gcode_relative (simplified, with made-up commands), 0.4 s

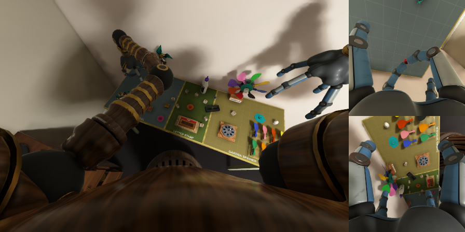R 376 -530 359, 0 1 -100, -8 100 1, 195, tips 0 -110 179, 110 0 179, 0 110 179, -110 0 179. L 805 271 74, 2 0 -100, -58 82 -1, 8, tips 0 14 162, 120 0 175, 0 -14 162, -126 0 173. Camera 97 -7 762, 43 -2 -90, -5 -100 0

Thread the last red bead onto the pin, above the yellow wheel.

T2 G91 G1 X-80.5 Y27.7 Z27.9 A0.0 B0.1 C-5.1 S0.0
T2 M100 (index) -3.4 0.0 2.3
